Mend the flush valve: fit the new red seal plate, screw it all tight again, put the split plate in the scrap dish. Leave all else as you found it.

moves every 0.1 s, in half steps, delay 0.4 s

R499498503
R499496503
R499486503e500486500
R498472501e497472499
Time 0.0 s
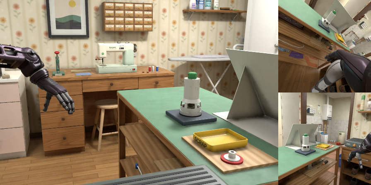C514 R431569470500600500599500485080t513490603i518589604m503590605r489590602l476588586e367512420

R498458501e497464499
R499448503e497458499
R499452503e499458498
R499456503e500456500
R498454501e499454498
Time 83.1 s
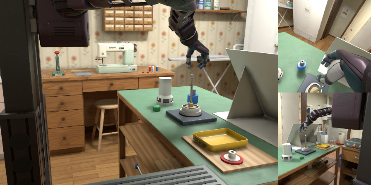C514 R554534498493594533597499523031t513517604i520561606m505561605r491534555l482533550e521476414

R496560493503504501500e495534503
R498530501e499514503
hold
hold
hold
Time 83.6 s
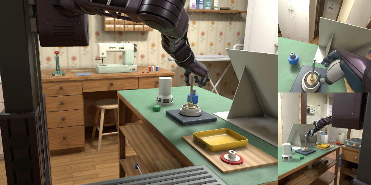C514 R552551485498589546600500504031t513517604i520561606m505561605r491534555l482533550e513490402

R498498501
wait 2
Rt500499500i500502500
Rt500494501i499508501m500493497
Rt499484501i496518501m499482483
Rt500476500i496524499m500477467
Rt500478498i495520497m501484463
Ri496511497
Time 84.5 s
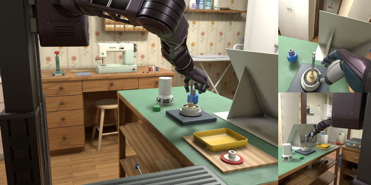C514 R551555485498588547600500503031t513517604i520561606m505561605r491534555l482533550e513492402

Rm500498491
Rm500500497
hold
R497510508t500511501i499488501
R496530520m500500499
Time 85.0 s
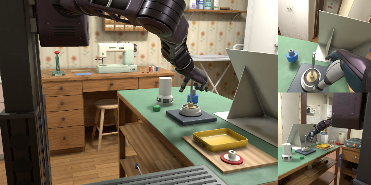C514 R551555485498588547600500503058t513492604i514588604m505537566r491534555l482533550e513492402

R496546527t500514501i500488501
R499552530t500511500i500488500
R498550528t500511500i500487500
R497544526t500512500i500489500
R497532517t500502500i500499500
R498516510t500506499i501495499m500500499r500500499l500500499
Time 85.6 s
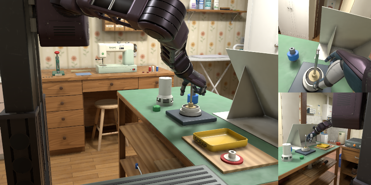C514 R551560487498588547600500503043t513501605i512577605m505537562r491534555l482533550e514495405

R497504504t500501500i500496500m500500501r500499500l500499500
Rt500503500i500496500m500500501
Rt500502500m500500501l500500501
Rt501509499i501493499m500500498r500500499l500501499
Rt500503500i500497500m500500499r500501500l500501500
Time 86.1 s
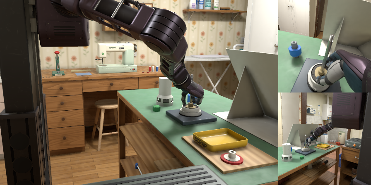C514 R551569492498589547600500503025t513513605i513565605m505537562r491534555l482533550e515503411

Rt500507499i500492499m500500498r500501499l500500499
Rt499497500i499504500m500500501r500500501l500500501
Rt500503500i500497500
Rt500503501i500498501
Ri500497500
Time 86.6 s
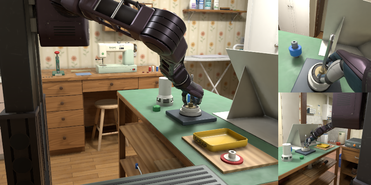C514 R551569492498588547600500503014t513520604i513557605m505537561r491534555l482533549e515503411

Rt500504500i500496500
Rt499505500i500495500
Rt499505500
Rt500503500
Rt501505498i501496498r500500499
